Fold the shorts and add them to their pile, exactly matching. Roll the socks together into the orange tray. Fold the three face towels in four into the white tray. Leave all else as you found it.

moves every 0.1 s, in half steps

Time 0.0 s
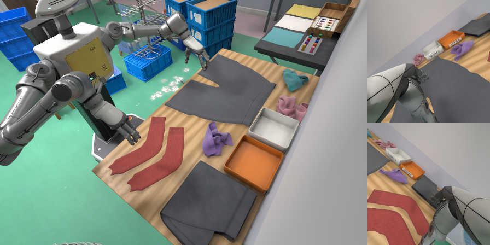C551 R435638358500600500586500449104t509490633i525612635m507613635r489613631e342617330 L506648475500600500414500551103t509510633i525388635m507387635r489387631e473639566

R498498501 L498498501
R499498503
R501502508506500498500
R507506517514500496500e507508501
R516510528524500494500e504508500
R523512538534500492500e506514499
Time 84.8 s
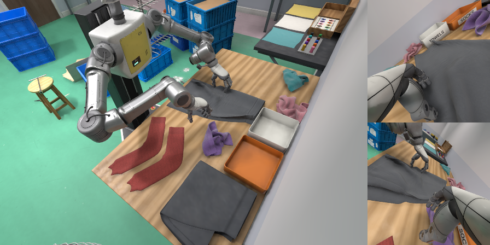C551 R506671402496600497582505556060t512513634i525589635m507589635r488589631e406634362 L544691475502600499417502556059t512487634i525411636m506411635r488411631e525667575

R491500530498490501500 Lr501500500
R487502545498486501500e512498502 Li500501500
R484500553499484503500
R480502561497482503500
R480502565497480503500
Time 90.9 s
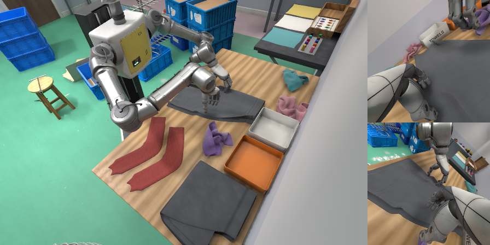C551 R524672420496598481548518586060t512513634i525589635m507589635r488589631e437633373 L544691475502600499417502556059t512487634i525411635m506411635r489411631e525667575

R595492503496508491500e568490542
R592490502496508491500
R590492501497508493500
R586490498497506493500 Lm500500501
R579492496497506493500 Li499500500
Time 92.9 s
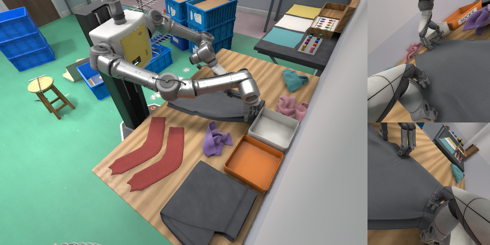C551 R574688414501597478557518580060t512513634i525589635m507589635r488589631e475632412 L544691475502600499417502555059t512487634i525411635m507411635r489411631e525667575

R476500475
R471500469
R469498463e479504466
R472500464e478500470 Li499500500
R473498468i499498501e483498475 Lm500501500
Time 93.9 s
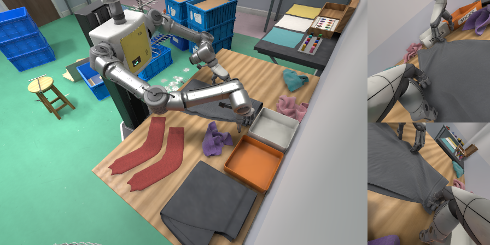C551 R563688398501597478557518580060t512513634i524589635m507589635r488589631e463634395 L544691475502600499417502556059t512487634i525412635m507411635r489411631e525667575

R480488489502506499500i500498500
R477478497504510500500 Lm499500500r499500500
R471464504507518501500i500501500
R466452508510524502500 Lt500500501
R464442511512530502500i500502500
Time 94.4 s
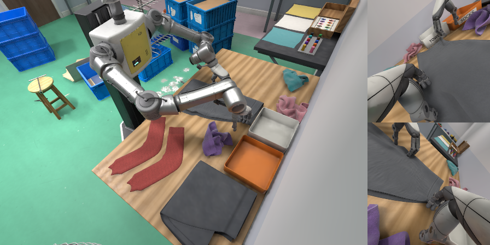C551 R556682397498598482567514573059t512513634i524587636m507589635r488589631e455634387 L544691475502600499417502556059t512487633i525412635m506411635r488411631e525667575

R462438512512534503500 Lr501500500
R464436513512534503500
R466440512512532502500e470476471
R472450512512526502500 Li501500500
R478462510509520500500
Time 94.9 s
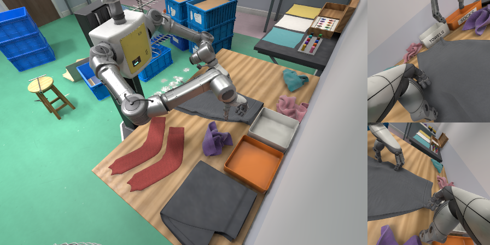C551 R548667400493600493585509552060t512513634i524589635m507589635r488589631e445629378 L544691475502600499417502556059t512487634i525412635m506411635r489411631e525667575

R487480506 Lm500500501
Lr500499500
R498498501501500502500
hold
hold
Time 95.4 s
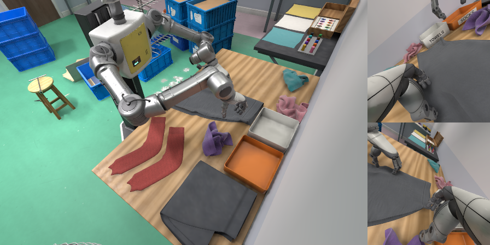C551 R546664401492600496587509549060t512513634i524589635m507589635r488589631e444628377 L544691475502600499417502556059t512487634i525412635m506411636r489410631e525667575

R492502508500506500500 Li499500501m501500500
R484504513499512498500
R476504519501518497500
R472504521501522497500 Li500499500m500499500
R471506523501524497500
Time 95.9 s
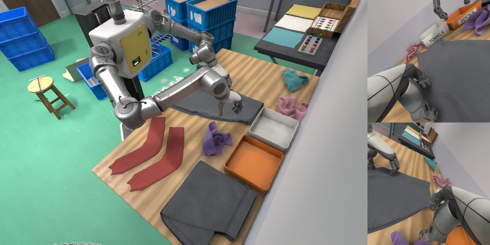C551 R542666404493600497592507538060t512513634i524589635m507589635r488589631e439630374 L544691475502600499417502556059t512487634i525412636m507411635r489410631e525667575

R468508527501526497500 Li500499499
R464508528501530497500 Lr500501500
R463508531501532497500
R461510532501532497500
R460510533501532497500
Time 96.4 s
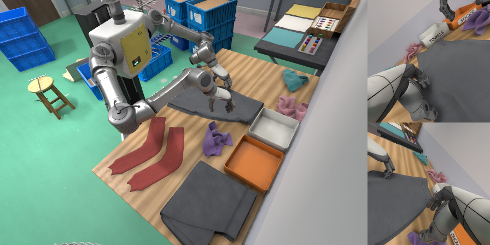C551 R533668412496600499599504512060t512513634i524589635m507589635r488589631e432634371 L544691475502600499417502556059t512487634i525411635m507411635r489411631e525667575

R460512533499534498500 Lm499500500
R461512532499534498500
R462514534501532497500
R464512533501532497500
R465512530499530498500
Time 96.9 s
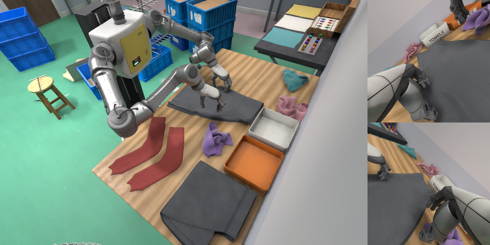C551 R523671420499600500598501482060t512513634i524589635m507589635r488589631e430640371 L544691475502600499417502556059t512487634i525411635m506411635r489411631e525667575

R468512527499528498500
R472514525499526498500
R474516525500524500500 Lm500499500
R477518523500524500500 Lt500500499
R479520522500522500500e517516514
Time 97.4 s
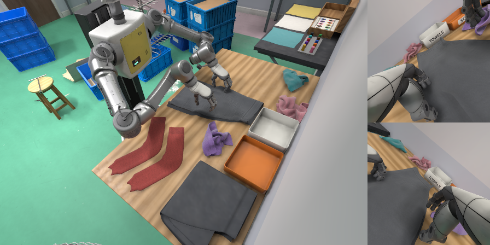C551 R516675426501600500591499459060t512513634i524589635m507589635r488589631e432646374 L544691475502600499417502556059t512487634i525411635m506411635r489411631e525667575

R481524521498522501500
R481526521498520501500
R483530521500520500500 Lt500500501i500500501m500500501
R486530517499516498500
R488528514498512501500
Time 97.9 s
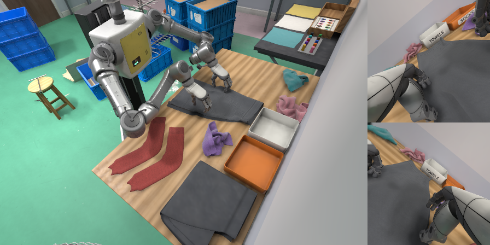C551 R512683431501600500582499443060t512513634i524589635m507589635r488589631e436653378 L544691475502600499417502556059t512487634i525411636m506411635r489411631e525667575

R491524508498508501500
R495524504500504500500
R496524502 Li500500499
R500520500 L498504501
R500518500
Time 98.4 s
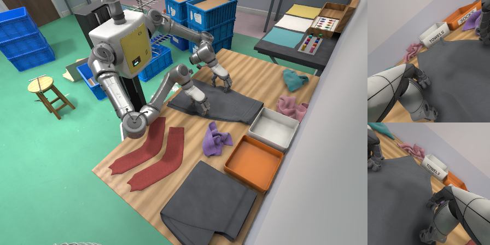C551 R511689432501600499580499440060t512513634i524589635m507589635r488589631e435657380 L544691475502600499417502556059t512487634i525412635m506412636r489411631e525667575

R498516501 L498504501501500502500m500499500
R498512501
R498508501
hold
Rt500500499i501500500
hold
Rt500501500i500498500m500498500r500498500 Lt500499500i500502500m500501500r500502500
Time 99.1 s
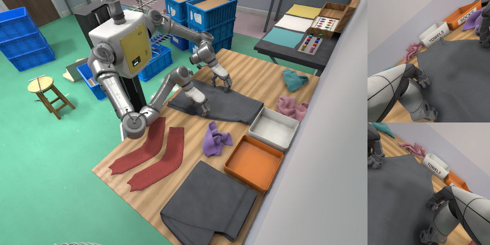C551 R511691432501600499580499440060t512513633i525589635m507589635r488589631e435658380 L544691475502600499417502556059t512487634i525411635m506411635r489411631e525667575

Rt500506500i500497500r500495500 Lt500495500i500503500r500505500
Rt501517498i499491499m500495499r500494500 Lt501484498i499509499m500505499r500506500
Rt502527496i499486498m500493499 Lt502474496i499514499m500508499
Rt502531494i499483498m500491499r500496500 Lt502470493i499517498m500510499r500504500
Rt501520496m500492499r500494500 Lt501481495i499513498m500510499r500506500
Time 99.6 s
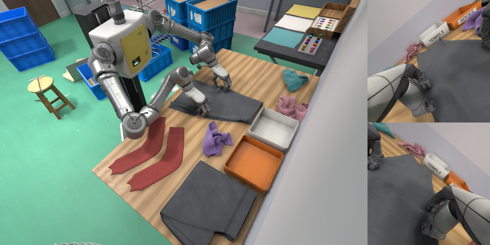C551 R511691432501600499580498440027t516536631i524577634m507581634r488583631e434658380 L544691475502600499417502556026t516464631i524423634m507418634r489418631e525667575

Rt499506499i500493499m500494500r500494500 Lt499494499i500508499r500507500
Rt497495502i500499500m500499501r500497500 Lt497505502i500501500m500502500r500503500
Rt497488503i500502501 Lt497513504i501496501m500500501r500499500
Rt497483503i501506501m500503501r500503500 Lt497518504i501493502m500497502r500497500
Rt498486503i501504501m500500501r500501500 Li501495502m500500502r500499500
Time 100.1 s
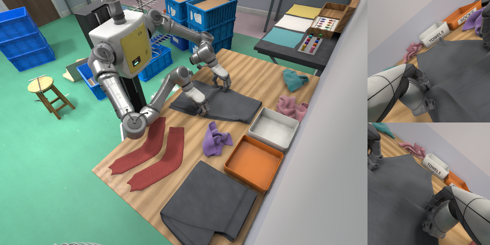C551 R511691432502600499580498440028t516532632i524574634m507578635r488578631e434658380 L544691475502600499417502556028t516468633i524426634m507422635r489422631e525667575

Rt498489502i501504501 Lt498511502i501496501
Rt499496502i500501501r500498500 L498504501t499503501i500499500r500502500
Ri500501500r500496500 L498504501500500500500t500500501m500501500r500504500
R498506501498500501500t501510498i500495499m500497499r500494500 Lt501491498i499505499m500503499r500507500
Rt502523493i499487497m500493498r500495500 Lt502479495i499511498m500506498
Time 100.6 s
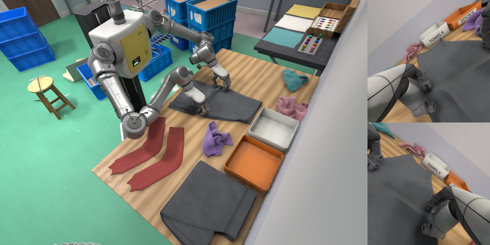C551 R511691432501600499580498440032t515528634i525575635m507577635r488575631e435658380 L543691475502600498417502556032t515473634i525425635m507423635r489426631e525667575

R498506501499500498500t503533488i498482495m499490497 Lt503468489i499518496m500510497
Rt502526490i498485496m499491498r500498500 Lt503472489i499516495m500510497r500502500
Rt501519492i499486496m500492498r500497500 Lt501481492i499514496m499509498r500504500
Rt500515494i499486496m500493499r500496500 L497500503499500498500t500484493i498513496m499507499r500504500
Rt501516493i499485495m500492498r500496500 Lt501484493i498514496m500507499r500504500
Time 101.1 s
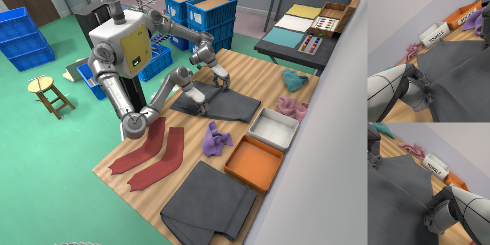C551 R511691432503600498580497440005t519547629i524567634m507569634r489569631e434659380 L544691475502600498417503556002t519452629i524435634m506433633r489432631e525667576

Rt501517492i498485495m500492498r500496500 L496502502t501482492i498516495m500508498r500504500
Rt501518492i498484495m500491498r500496500 Lt501481491r500504500
R496504502498500501500t501519491m499491497 Lt501480491i498517494m500508498r500503500
Rt501519491i499483494m499491497 Lt501480490i498518493m500509497r500503500
R496504500500500500500t501520491i498482494m500490497r500498500 Lt501480490
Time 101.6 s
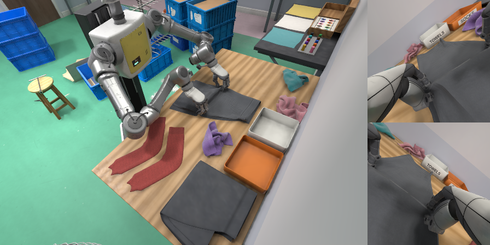C551 R511691432503600497580496440004t518548630i524567634m506568635r489565631e435659380 L544691475503600498417504555001t518452630i524435635m507434634r489437631e525667576

Rt501520491 L498504501500500500500t502479490i498519493m499509497
Rt501521490m500489496r500498500 Lt502479490r500501500
Rt502522490i498481493r500498500 Lt502479490
Rt502522490m499489496 L496504502t502478489m500510496r500502500
Rt502522490 Lt502478489i497519492
Rt502522489i498480493m499488496r500498499 Lt502478489
Rt502523488i498480492 Lt502478489
Rt502523488r500498500 Lt502478489i498520492
Rt502523488m500488495r500498500 Lt502478489
Rt502523488 Lt502478489
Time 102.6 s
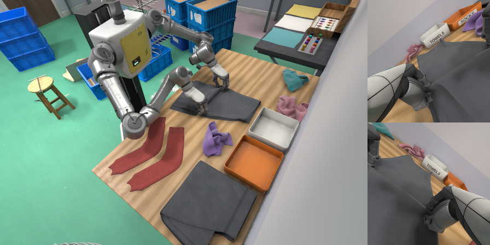C551 R511691432504600498580496440003t518547631i525566635m506567636r488562632e434659380 L544691475503600497417504555001t518452630i524435635m507435635r489439632e525667576

Rt502523488i497480492 Lt502477489
R498504501t502523488 Lt502477489
R498500501t502523488 L496498502t502477489
R498494501t502523488 L498492501t502477488
R496486502t502523488m499488495 L498486501t502477488
R496480502t502523488e507484497 L498478501t502477488
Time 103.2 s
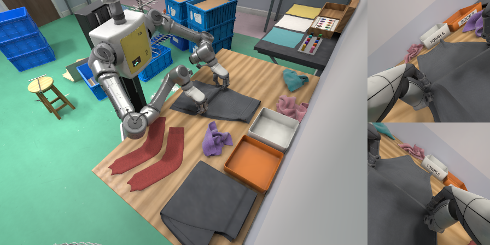C551 R511690432503600498580497440003t518547631i523566635m507567636r488561632e435658380 L543690475503600498417504555001t518452631i524435635m507435635r489439632e525667576

R498474501t502524488 L496472502t502477488m499510496
R498470501t502524488r500499500 L498470501t502477488
R498468501t502524488 L498470501t502477488r500502500
R498470501t502524488 L498470501t502477488e510478493
R498470501t502524488e509476496 L498468501t502477488m500510496
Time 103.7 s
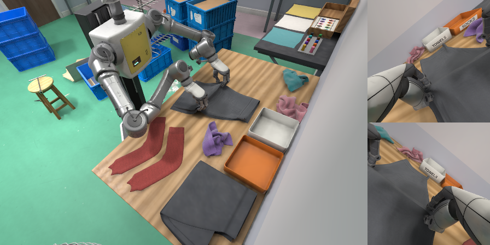C551 R511682432503600498580497440003t518547631i523566635m506567636r488560632e437654379 L543682475503600498417504555001t518452631i524435635m506436635r489440632e527663574

R498468501t502524488e510466493 L498468501t502477488r500501499
R498470501t502524488e509462492 L498470501t502477488
R498470501t502524488e510460493 L498472501t502477488i498521492
R498474501t502524488e508466494 L498474501t502477488
R498476501t502524488e506468493 L498476501t502476488i497521492r500501500
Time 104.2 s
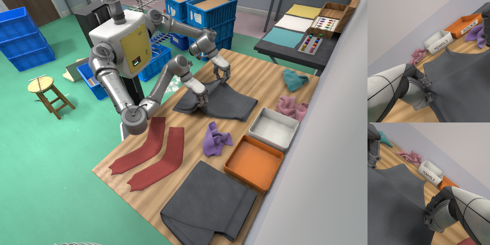C551 R511675432503600498580496440003t518547631i523566635m506567636r488560632e439645377 L543675475503600498417504555001t518453631i527436635m506435635r489440632e529659573

R498482501t502524488e504468494 L498480501t502476488m500511496r500502500
R498484501t502524488e505470496 L498484501t502475487m500511495
Rt502524488e504482498 Lt502475487
Rt502524488m500488495 Lt503474487i495521491m499511495r500502499
Rt502524488i499479492 Lt503475487
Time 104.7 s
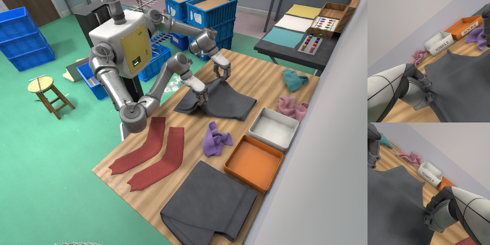C551 R511673432503600498580497440003t518547631i523566635m506567636r488560632e440639376 L543673475503600498417504555001t518453631i526436636m507436635r489441632e530657572

Rt502524488 Lt503475487
Rt502524488 Lt503474487
Rt502525488 Lt503474487
Rt502525488r500499500 Lt503474487
Rt502525487m499487494 Lt503474487m500511495
Rt503525487i496480492 Lt503474487
R500492500499500498500t503525487 L498492501499500498500t503474487
R502484499497500497500t503525487 L498482501498500496500t503474487
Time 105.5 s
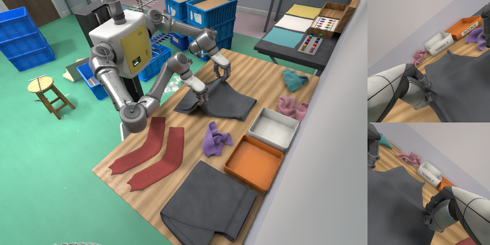C551 R511673432503600498580496440003t518547632i525565636m507567636r488559632e440639376 L543673475503600498417504556001t518453632i524436636m507436636r489442631e530657572

R502474499495498493500t503525487e503474497 L500474500498500494500t503474487
R504468498495498493500t503525487e503452492 L500468500495500493500t503474487i497522491
R503464497494498492500t503525487e501456493 L500464500494500492500t503474487m499512495
R503460497494498492500t503525487e499468494 L502460499494500492500t503474487r500501500
R506458498494496492500t503525487 L502458499493500490500t503474487r500502500
